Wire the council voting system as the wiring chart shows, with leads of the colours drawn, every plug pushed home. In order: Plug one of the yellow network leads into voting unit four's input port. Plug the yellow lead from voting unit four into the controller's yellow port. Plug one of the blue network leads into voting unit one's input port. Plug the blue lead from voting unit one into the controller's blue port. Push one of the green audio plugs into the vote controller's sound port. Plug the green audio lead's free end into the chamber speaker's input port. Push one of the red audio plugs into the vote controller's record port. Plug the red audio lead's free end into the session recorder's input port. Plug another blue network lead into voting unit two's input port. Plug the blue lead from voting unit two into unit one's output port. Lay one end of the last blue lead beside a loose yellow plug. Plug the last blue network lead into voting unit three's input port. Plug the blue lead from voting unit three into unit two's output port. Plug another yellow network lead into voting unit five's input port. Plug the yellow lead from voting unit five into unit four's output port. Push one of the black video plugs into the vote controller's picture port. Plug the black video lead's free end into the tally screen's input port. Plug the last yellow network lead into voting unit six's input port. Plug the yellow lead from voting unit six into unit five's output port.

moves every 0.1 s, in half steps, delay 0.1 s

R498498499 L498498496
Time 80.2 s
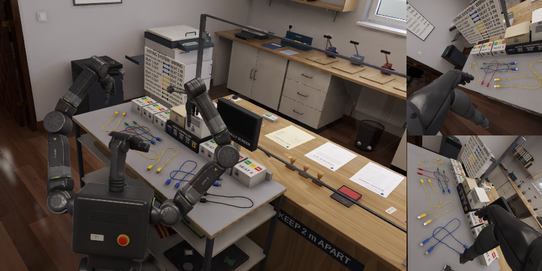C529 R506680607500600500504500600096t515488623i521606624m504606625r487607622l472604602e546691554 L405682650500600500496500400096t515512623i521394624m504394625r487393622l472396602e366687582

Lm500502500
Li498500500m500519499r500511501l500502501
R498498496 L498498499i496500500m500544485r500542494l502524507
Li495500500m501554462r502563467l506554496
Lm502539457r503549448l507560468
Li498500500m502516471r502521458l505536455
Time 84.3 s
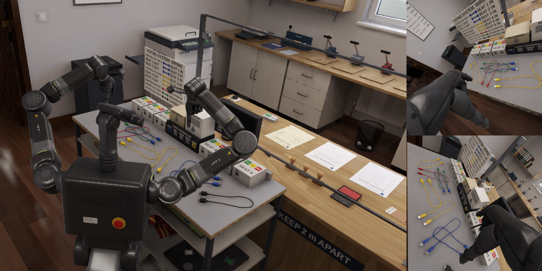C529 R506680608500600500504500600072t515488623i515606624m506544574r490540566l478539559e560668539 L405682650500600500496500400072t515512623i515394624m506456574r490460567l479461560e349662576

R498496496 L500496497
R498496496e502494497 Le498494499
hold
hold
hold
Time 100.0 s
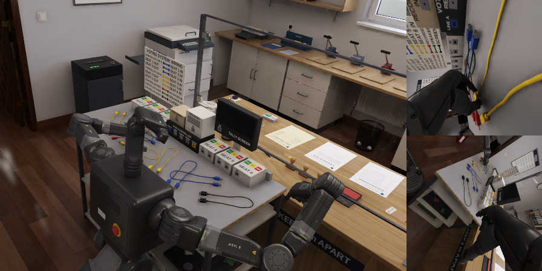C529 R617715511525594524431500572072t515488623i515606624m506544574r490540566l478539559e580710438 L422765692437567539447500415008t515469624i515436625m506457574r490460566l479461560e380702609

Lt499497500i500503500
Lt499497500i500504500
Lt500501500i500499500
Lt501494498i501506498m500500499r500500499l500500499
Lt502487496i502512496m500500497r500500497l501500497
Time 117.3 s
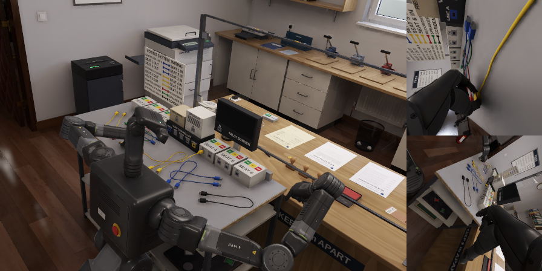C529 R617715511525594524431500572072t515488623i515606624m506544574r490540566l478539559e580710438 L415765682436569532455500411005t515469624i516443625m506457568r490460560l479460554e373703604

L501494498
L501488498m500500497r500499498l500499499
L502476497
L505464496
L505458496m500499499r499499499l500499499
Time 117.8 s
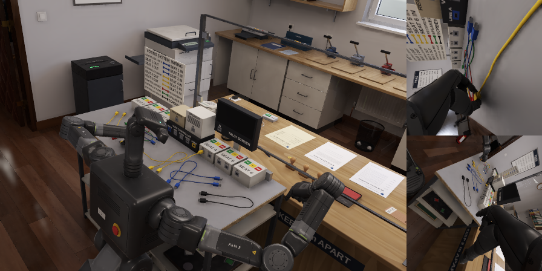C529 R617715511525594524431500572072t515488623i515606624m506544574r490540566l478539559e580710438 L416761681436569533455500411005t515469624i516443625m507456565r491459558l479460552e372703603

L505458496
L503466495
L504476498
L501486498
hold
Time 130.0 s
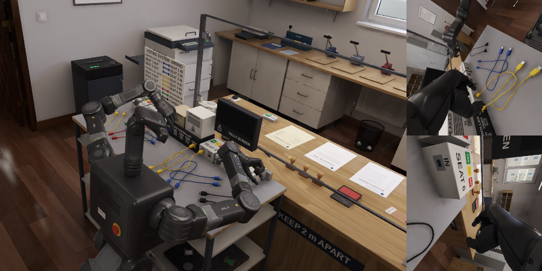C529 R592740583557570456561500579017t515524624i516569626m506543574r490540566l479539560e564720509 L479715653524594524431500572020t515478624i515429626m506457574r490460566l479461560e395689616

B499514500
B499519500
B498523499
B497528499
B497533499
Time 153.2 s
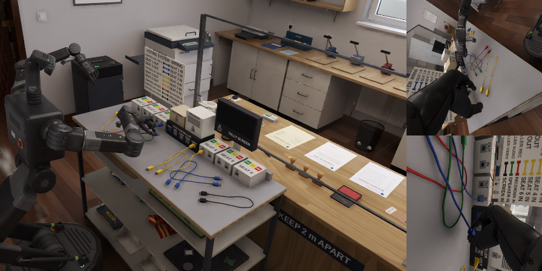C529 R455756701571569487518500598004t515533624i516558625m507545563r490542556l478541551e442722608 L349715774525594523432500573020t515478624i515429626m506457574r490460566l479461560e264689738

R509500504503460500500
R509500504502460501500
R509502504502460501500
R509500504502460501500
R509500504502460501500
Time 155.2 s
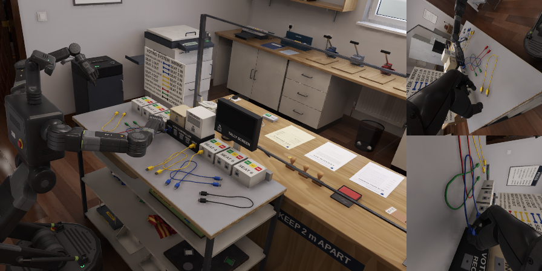C529 R467757713554569549434498575004t515533624i516558625m507545563r490542556l478541551e447713596 L349715774525594523432500573020t515478624i515429626m506457574r490460566l479461560e264689738

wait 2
R508496503500498503500
R514496508500496503500
R514498508500496503500
R511498505
R508496506
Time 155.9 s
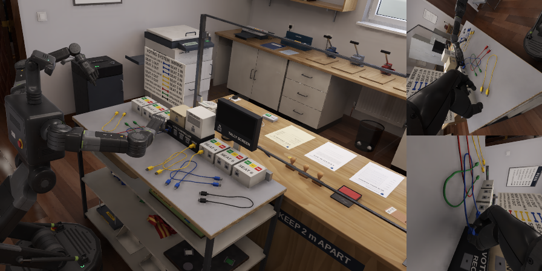C529 R469757715552570550433497574004t515533624i516558625m507545563r490542556l478541551e446715599 L349715774525594523432500573020t515478624i515429626m506457574r490460566l479461560e264689738

R508496506
R509498504
R509498504
R508498503
R508498503
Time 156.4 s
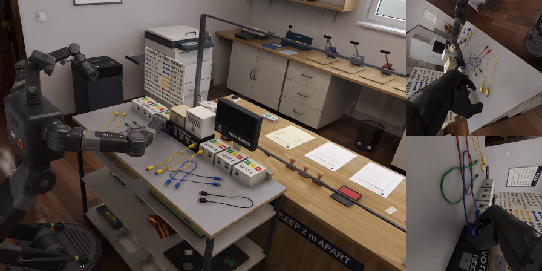C529 R471757716552570550433497574004t516533624i516558625m507545563r490542556l478541551e446716601 L349715773525594523432500573020t515478624i515429626m506457574r490460566l479461560e264689738

hold
hold
R509498501t501520493i504480492r499501500
R515500503t502530487i506470485
R519500504t502531486i506468484
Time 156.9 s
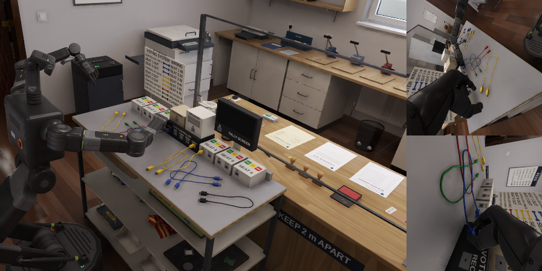C529 R471757716551570550433497574003t517533624i518558626m507545563r490542556l478541551e445716602 L349715773525594523432500573020t515478624i515429626m506457574r490460566l479461560e264689738

R522500503t501531486i504467483
R527500504
R529500504
R528502505
R521502505
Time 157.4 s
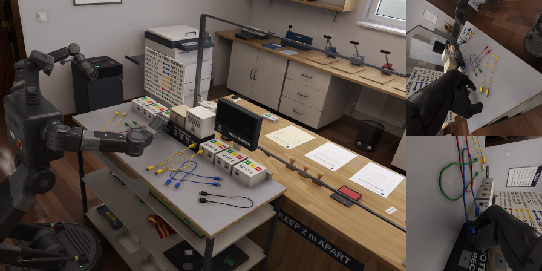C529 R473757717551570550432497573002t517535623i516559626m507545563r490543556l478541551e445717603 L348715773525594523432500573020t515478624i515429626m506457574r490460566l479461560e264689738

R517502507
R516502509
R516502509
hold
hold
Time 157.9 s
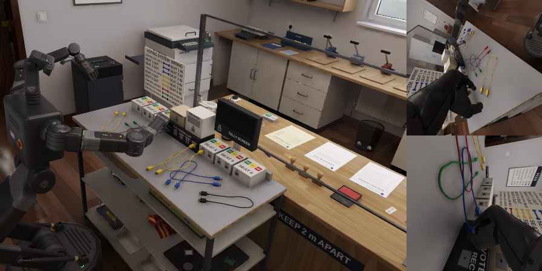C529 R473757717551570550432497573002t518535623i516559626m507545563r490543556l478541551e444717604 L348715773525594524432500574020t515478624i515429626m506457574r490460566l479461560e265689738

R508500503t500516494i502482493 L503508502501492498500t500499500i500502500
R501498498500500500500t500501500i500500501 L502516504502484497500t500495499i500506499
R501498498t500499500i500501500 L501524506505478496500t500499500i500503500
R500494497t501499500i501501500 L499526504506472495500t500498500i500503499
R487482488t500499500i500501499e507482483 L498526503509466494500t500492499i501508498m500500498r500500498l500499498
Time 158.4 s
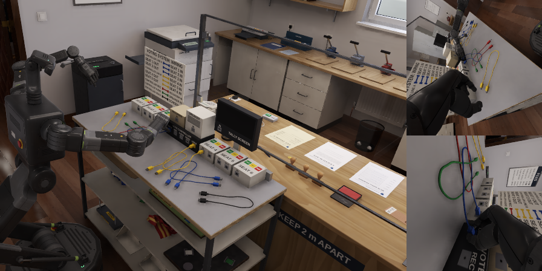C529 R473757717551570550432497573006t517532624i516561626m507545563r490543556l478541551e445717603 L349720775524593530422500563016t515475624i515433625m506457574r490460566l479461560e259692736

R474466471t500498500i500502500e516468464 L497524500509464494500t500501500i499500500m500499500r500500501l501500500
R471450447499500502500t499492500i499509500m500498503r500499502l500500502 L496524499510464493500t500496499i500504499m500499500r500500499l501500500
R478446428494500505500t498490500i499510499m500497505r500498506l500499503 L497524500510464493500t499502501i499496501m500500501r500500501l500500501
R494444412491500509500t498493500m499499507r500500505l501498506 L499524502511464495500m500500501
R507448401490500510500m499500506r500500503 L502524501511464498500
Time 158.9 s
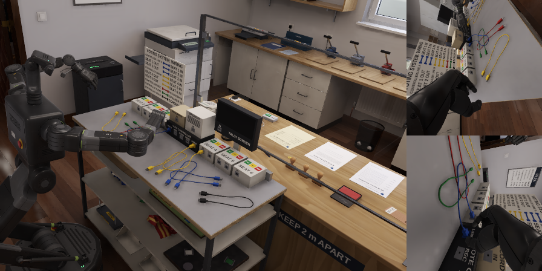C529 R467746704549573548432498573019t516522624i515571625m507542568r490541561l478540555e449708589 L347727777516588544406500535013t515473624i515434625m506456574r490460566l479461559e251696732

R517454397489500512500m500501505r500500502l500500503 L502524501511464498500t500501500
R523454396489500512500r500500502l500500502e502474425 L500524503511464498500
R524456397489500512500r500500502e496474426 L499522502511464498500
R526456395486500512500m500501502r500500502 L500522503511464498500
R526456395486498512500l501500501 L500522503511464498500
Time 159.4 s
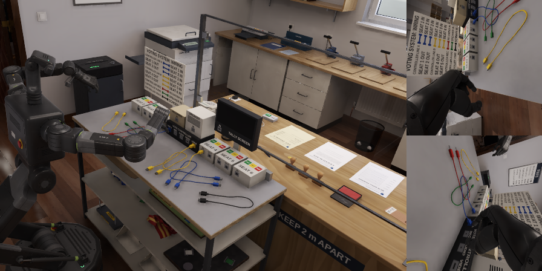C529 R472735678542582540433498574021t515522624i515572625m507543573r490541564l478539558e449702569 L347733778502584555400499504014t515474624i515433625m506456574r490460566l478461560e249697731

R526456395486498512500r500499501 L500526503510464500500
R527456397486500512500r500499501 L501524506512464501500
R527456397486500512500 L502522504512464501500
R527456394488500513500 L501524506510462503500
R527456394489500512500e487480459 L501526506510462503500e543490523
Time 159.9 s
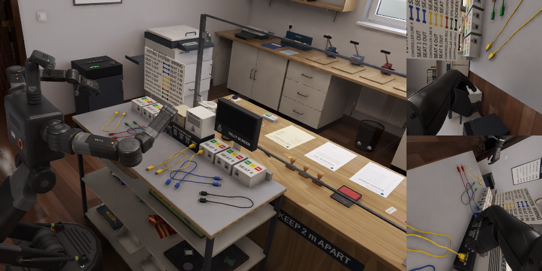C529 R479724649532590530432499574021t515522624i515572625m507544575r490540566l479539559e446699556 L347740780480578560405500469014t515474624i515433625m506456574r490460566l478461560e254697734

R524458397487500511500 L501526506511464505500
R523458403489500509500 L500524507511464505500
R520464416491500509500 L499530509509464504500
R517472436 L500528510509466504500
R509482460495498504500 L500526507508470506500
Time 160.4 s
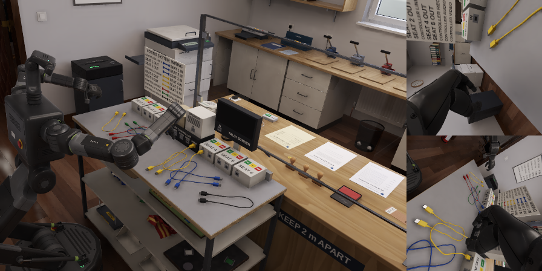C529 R484716628526593524432500574021t515522624i515572625m507544575r490540566l479539559e443696548 L346747782459572557419500441014t515474624i515433625m506456574r490460566l478461560e267696739

R503488478 L499520504507478505500
L499512504503486502500
R498496496 L499508502502492501500
hold
hold
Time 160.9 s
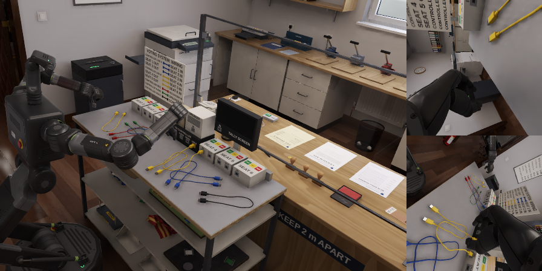C529 R484715626525594523432500573021t515522624i515572625m507544575r490540566l479539559e443696548 L346750783453569554425500434014t515474624i515433625m506456574r490460566l478461560e274697741

R498498499
hold
L497498500
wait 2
R496498502 L496498502
hold
L494498501
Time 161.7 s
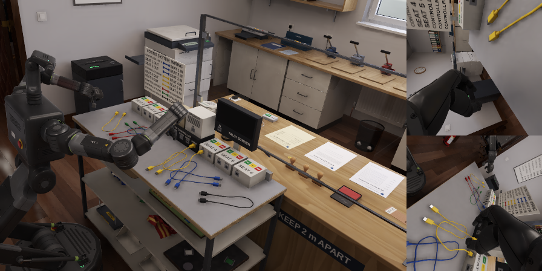C529 R484716627525594523432500573021t515522624i515572625m507544575r490540566l479539559e443696548 L346750783453569554425500434014t515474624i515433625m506456574r490460566l478461560e273697741

hold
hold
hold
B500499500
B502493500
B504483500
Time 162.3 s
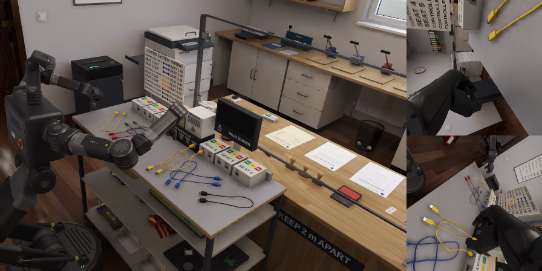C529 R484715627525594523432501573021t515522624i515572625m507544575r490540566l479539559e444696547 L346750783453570554425500434014t515474624i515433625m506456574r490460566l478461560e274697741

B506472500
B508462499
R506502492 B510453499
B512446499
B513441500
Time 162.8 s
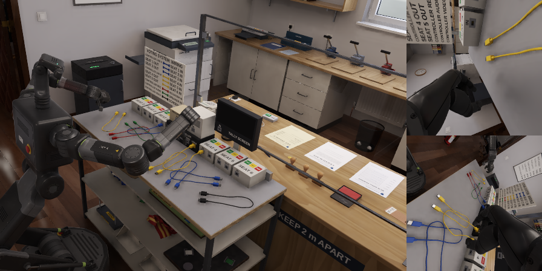C529 R502715614525594523432500573021t515522624i515572625m507544575r490540566l479539559e461696535 L364750770453569554425500434014t515474624i515433625m506456574r490460566l478461560e292697728

B514438500
B514437499
B513438499
B513440499
L498498499 B512445500
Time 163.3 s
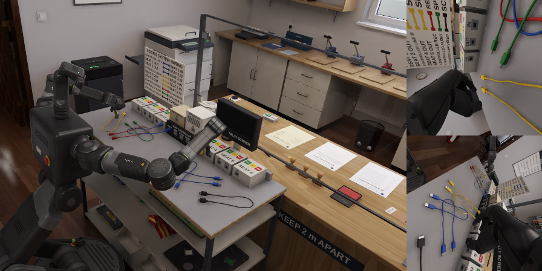C529 R533716592525594523432500574021t515522624i515572625m507544575r490540566l479539559e488696515 L395750749453569555424500435014t515474624i515433625m506456574r490460566l478461560e319697709

B510451499
B508461499
B507471499
B505481500
B502491500
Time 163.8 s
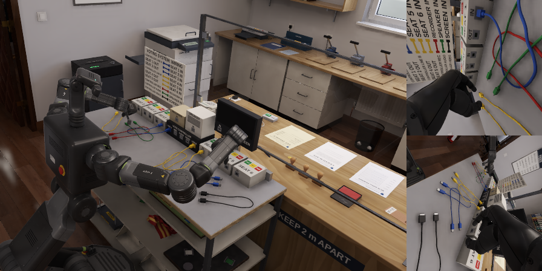C529 R547716582525594523432500574021t515522624i515572625m507544575r490540566l479539559e505696504 L409750739453569555424500435014t515474624i515433625m506456574r490460566l478461560e335697698

hold
hold
hold
hold
hold
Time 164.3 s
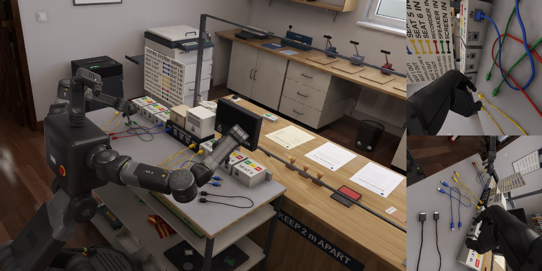C529 R546715582525594523432500574021t515522624i515572625m507544575r490540566l479539559e505696503 L409750740453569555424500435014t515474624i515433625m506456574r490460566l478461560e336697698

hold
hold
hold
L497512500
L494528501
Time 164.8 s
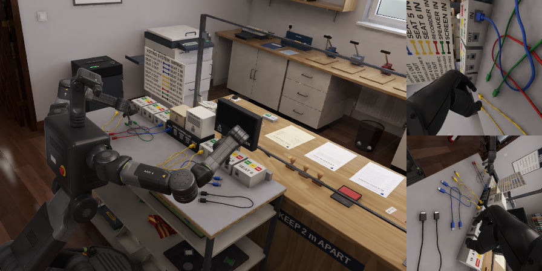C529 R546715582525594523432500574021t515522624i515572625m507544575r490540566l479539559e505696503 L409751740453569555424500435014t515474624i515433625m506456574r490460566l478461560e336697698

R498498499 L494544501498498499500
L493550503
L496550502
L497542500
L498528499
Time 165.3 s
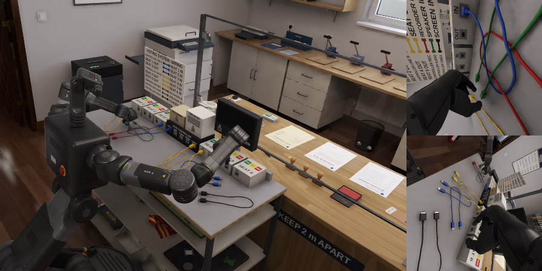C529 R546716582525594523432500574021t515522624i515572625m507544575r490540566l479539559e505696503 L408763740453570554425500434014t515474624i515433625m506456574r490460566l478461560e338702698

L497516500
L497506500
hold
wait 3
Lt500495500i500504500
hold
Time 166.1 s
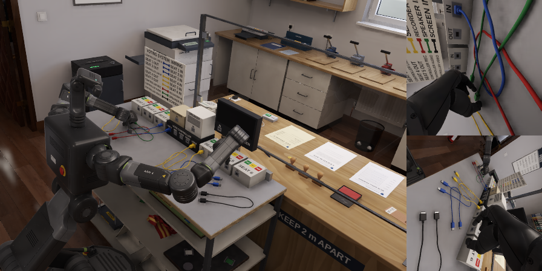C529 R546716582525594523432500574021t515522624i515572625m507544575r490540566l479539559e505696503 L408765740453570554425500434014t515474624i515433625m506456574r490460566l478461560e338703698

Li500505500
Lt500496500i500505500
Li500505500
Lt501496500i501505500
Lt501496500i501506500
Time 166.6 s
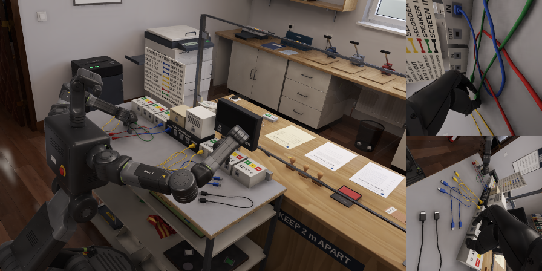C529 R546716582525594523432500574021t515522624i515572625m507544575r490540566l479539559e505696503 L408765740453570554425500434004t515467624i515440626m506456574r490460566l478461560e338703698

Lt500496500i501506500
Lt500497499i501505498
Lt501491497i502511496m500500498r500500498l500500498
Lt502485495i503515494m500500497r500500497l501500497
Lt501491497i501509497m500500497r500500497
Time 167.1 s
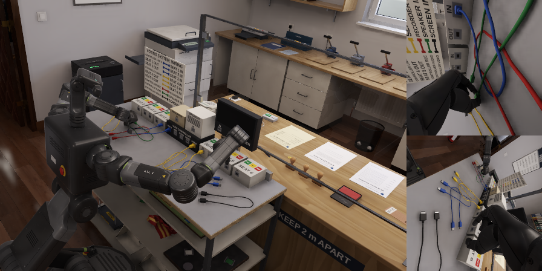C529 R546716582525594523432500574021t515522624i515572625m507544575r490540566l479539559e505696503 L408765740453570554425500434001t515465624i516443626m506456573r490460565l478461558e338703698

Lt501490497i501511496m500500497r500500497l501499497
Lt501489496i502513495m500500497r500500497
Lt501494498i501507497m500500497r500500497l500500498
Lm500500497r500500497l500500498
L497496498m500500497l500500498
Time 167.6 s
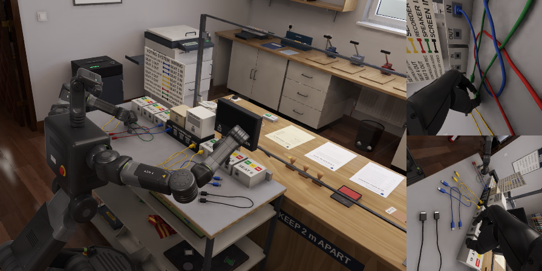C529 R546716582525594523432500574021t515522624i515572625m507544575r490540566l479539559e505696503 L408765740453570554425500434001t515465624i516443625m506456568r490460560l479460554e338703698

L500488497i501507498m500500497r500499498l500499498
L500476497m500500497
L502464497r500499499l500499499e496482499
L502458494
L505458493r500499499
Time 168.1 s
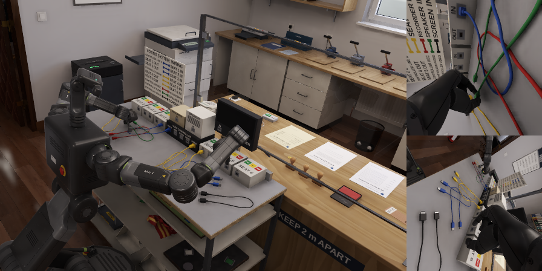C529 R546715582525594523432500574021t515522624i515572625m507544575r490540566l479539559e505695503 L409759739453570554425500434001t515465624i516442625m507456564r490459558l478459552e338700698

L502464494
L501476496
L500486497
hold
L498496499
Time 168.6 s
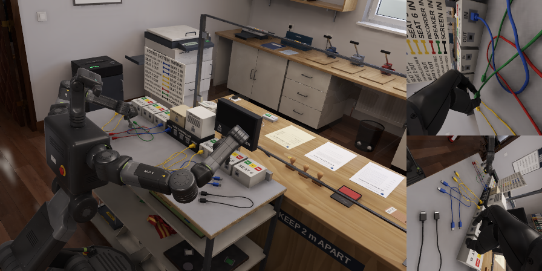C529 R546716582525594523432500574021t515522624i515572625m507544575r490540566l479539559e505696503 L409754739453570554425500434001t515465624i516442625m507456564r490458557l478459552e337699698

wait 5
L500498497
hold
hold
hold
hold
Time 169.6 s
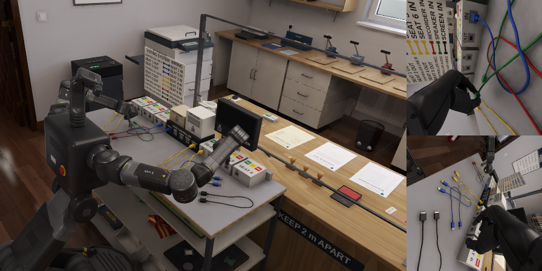C529 R546716582525594523432500574021t515522624i515572625m507544575r490540566l479539559e505696503 L410754738453570554425500434001t515465624i516442625m507456564r490458557l478459552e337698698

L514496488500508500500
L530490472500516500500
L546486457500524500500
L553484450501530498500e518490503
L557484447501536498500e513488502
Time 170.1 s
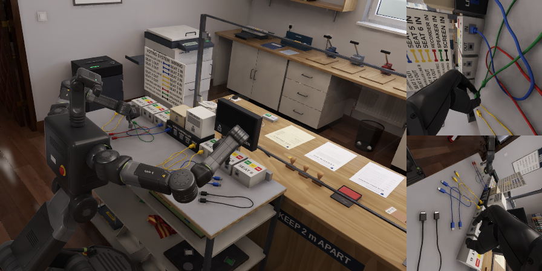C529 R546716582525594523432500574021t515522624i515572625m507544575r490540566l479539559e505696503 L418752731462570560416500446001t515465624i516442625m507456564r490458557l478459552e340698699

L557484447501538498500e513490502
L556486449501538498500
L552492451500538500500
L551490453500540500500
L548494453498540499500
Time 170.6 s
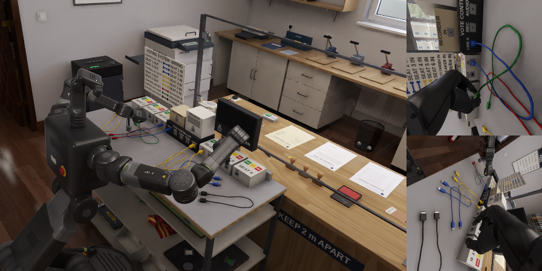C529 R546715582525594523432500574021t515522624i515572625m507544575r490540566l479539559e505696503 L432750720482569570404501474001t515465624i516443625m507456564r490458557l478459552e343696699

L546496457500538497500t501492498i501508498m500499499r499499499
L546496457500538497500e510494500
L547498458501538498500t501493498i501507498
L547498458501540498500t501492497i501508497
L546504457498540499500t501490497i502510496
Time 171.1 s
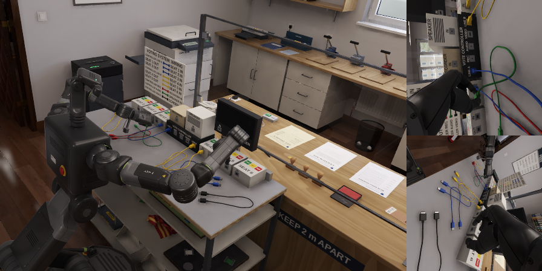C529 R546716582525594523432500574021t515522624i515572625m507544575r490540566l479539559e505695503 L447749708509569572401501511001t515465624i516443626m507455563r490457556l478459552e346696699

L546502457498538499500t501488496i502511496l500499499
L547504458500538497500t501487496i502512496
L547506458500538497500t502485495i502514495e523494502
L550510457500538497500t503484494i503516494e534492500
L551512456501538498500
